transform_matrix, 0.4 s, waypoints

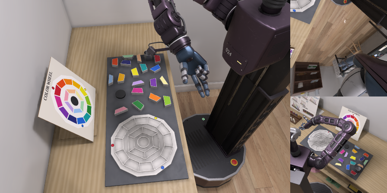R 386 120 418, 33 94 -6, -66 18 -73, 81, tips 13 -11 103, 20 89 104, 5 90 105, -8 34 56, -18 32 50. Base. Camera 661 407 893, -23 -54 -81, -91 41 -2
matrix: 0.674 -0.664 0.325 0.386 -0.278 0.181 0.944 0.120 -0.685 -0.726 -0.063 0.418; gripper: 0.081; thumb: 0.013 -0.011 0.103; index: 0.020 0.089 0.104; middle: 0.005 0.090 0.105; ring: -0.008 0.034 0.056; little: -0.018 0.032 0.050
base: 0.000 0.000 0.000

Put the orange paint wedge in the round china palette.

matrix: -0.744 -0.088 0.662 0.482 0.087 0.970 0.226 -0.045 -0.663 0.225 -0.714 0.268; thumb: 0.013 -0.010 0.103; index: 0.019 0.089 0.104; little: -0.018 0.032 0.051
